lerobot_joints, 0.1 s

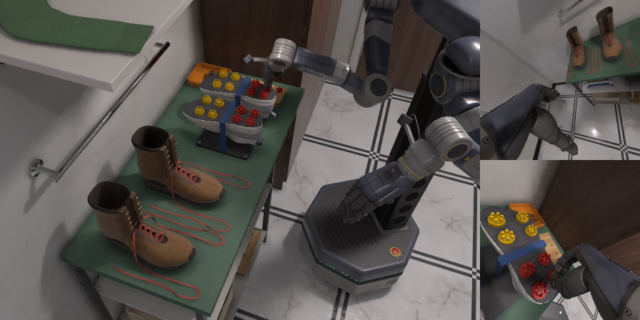R joints -62 57 72 94 -92 -96 69, 440 -210 174, 0 1 -100, -13 -99 -1, 13, tips 20 33 124, 23 62 125, 5 60 124, -10 40 59, -21 39 54. L joints 89 70 -51 105 74 -95 3, 402 442 333, 0 0 -100, -100 0 0, 96, tips 15 12 123, 21 -106 124, 4 -106 125, -13 -107 122, -28 -104 102. Torso joints 632. Base. Camera 825 924 1144, -16 -63 -76, -97 23 1
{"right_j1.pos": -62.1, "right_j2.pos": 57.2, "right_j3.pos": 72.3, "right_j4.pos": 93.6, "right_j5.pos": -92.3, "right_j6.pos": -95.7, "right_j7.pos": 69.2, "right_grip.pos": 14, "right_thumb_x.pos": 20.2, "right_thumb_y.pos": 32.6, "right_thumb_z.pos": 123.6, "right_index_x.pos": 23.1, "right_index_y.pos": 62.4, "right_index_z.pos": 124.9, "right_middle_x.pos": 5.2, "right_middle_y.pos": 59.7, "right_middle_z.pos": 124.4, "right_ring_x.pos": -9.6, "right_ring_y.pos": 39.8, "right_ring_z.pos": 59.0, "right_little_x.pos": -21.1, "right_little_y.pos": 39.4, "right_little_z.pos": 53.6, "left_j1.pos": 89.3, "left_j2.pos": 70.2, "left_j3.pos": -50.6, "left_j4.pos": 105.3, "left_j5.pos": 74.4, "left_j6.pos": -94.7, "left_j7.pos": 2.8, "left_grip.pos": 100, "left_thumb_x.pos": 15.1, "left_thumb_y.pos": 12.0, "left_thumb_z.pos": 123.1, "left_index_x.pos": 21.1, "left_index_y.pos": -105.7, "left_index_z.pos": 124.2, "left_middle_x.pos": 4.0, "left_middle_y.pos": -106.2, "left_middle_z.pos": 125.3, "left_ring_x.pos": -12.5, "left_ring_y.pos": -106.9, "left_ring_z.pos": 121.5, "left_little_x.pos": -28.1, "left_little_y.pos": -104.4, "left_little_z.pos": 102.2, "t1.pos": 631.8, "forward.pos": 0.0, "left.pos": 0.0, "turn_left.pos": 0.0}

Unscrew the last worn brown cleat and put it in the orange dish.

{"right_j1.pos": -68.0, "right_j2.pos": 52.0, "right_j3.pos": 73.6, "right_j4.pos": 102.8, "right_j5.pos": -83.2, "right_j6.pos": -87.5, "right_j7.pos": 49.8, "right_grip.pos": 0, "right_thumb_x.pos": 15.5, "right_thumb_y.pos": 56.4, "right_thumb_z.pos": 114.1, "right_index_x.pos": 22.1, "right_index_y.pos": 48.8, "right_index_z.pos": 120.4, "right_middle_x.pos": 5.7, "right_middle_y.pos": 49.7, "right_middle_z.pos": 119.9, "right_ring_x.pos": -9.6, "right_ring_y.pos": 40.8, "right_ring_z.pos": 57.5, "right_little_x.pos": -20.9, "right_little_y.pos": 39.9, "right_little_z.pos": 52.3, "left_j1.pos": 89.1, "left_j2.pos": 70.4, "left_j3.pos": -50.6, "left_j4.pos": 105.2, "left_j5.pos": 74.4, "left_j6.pos": -94.7, "left_j7.pos": 3.0, "left_grip.pos": 100, "left_thumb_x.pos": 15.1, "left_thumb_y.pos": 12.0, "left_thumb_z.pos": 123.1, "left_index_x.pos": 21.1, "left_index_y.pos": -105.7, "left_index_z.pos": 124.2, "left_middle_x.pos": 4.0, "left_middle_y.pos": -106.2, "left_middle_z.pos": 125.3, "left_ring_x.pos": -12.5, "left_ring_y.pos": -106.9, "left_ring_z.pos": 121.5, "left_little_x.pos": -28.1, "left_little_y.pos": -104.4, "left_little_z.pos": 102.2, "t1.pos": 631.4, "forward.pos": -0.2, "left.pos": -0.1, "turn_left.pos": 0.0}
